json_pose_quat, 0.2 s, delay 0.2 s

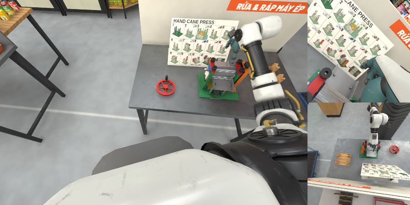R 498 -564 247, -3 -4 -100, 96 -28 -2, 71, tips 15 -12 123, 16 104 124, 6 43 74, -10 40 66, -21 39 59. Base. Camera 50 -34 733, 47 -11 -87, -25 -97 -1
{"arm": {"position": [0.498, -0.564, 0.247], "rotation": [0.008, 0.798, 0.602, -0.024], "gripper": 0.071, "thumb": [0.015, -0.012, 0.123], "index": [0.016, 0.104, 0.124], "middle": [0.006, 0.043, 0.074], "ring": [-0.010, 0.040, 0.066], "little": [-0.021, 0.039, 0.059]}, "base": [0.000, 0.000, 0.000]}

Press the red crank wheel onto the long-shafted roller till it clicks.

{"arm": {"position": [0.503, -0.558, 0.248], "rotation": [0.010, 0.798, 0.601, -0.029], "index": [0.016, 0.106, 0.124], "little": [-0.022, 0.040, 0.058]}, "base": [0.027, 0.082, 0.143]}
